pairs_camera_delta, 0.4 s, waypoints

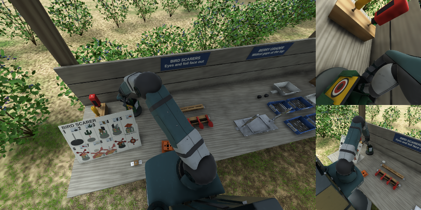R -256 -25 939, 28 37 88, -92 -17 36, 14, tips 15 27 124, 21 57 125, 4 57 125. Base. Camera 852, 0 -60 -80

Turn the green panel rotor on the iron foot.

position x=-5 y=-33 z=-12 rotation rx=-5.7 ry=+4.4 rz=+11.9 grip=+1 thumb thumb_x=+0 thumb_y=+0 thumb_z=+0 index index_x=+0 index_y=+0 index_z=-1
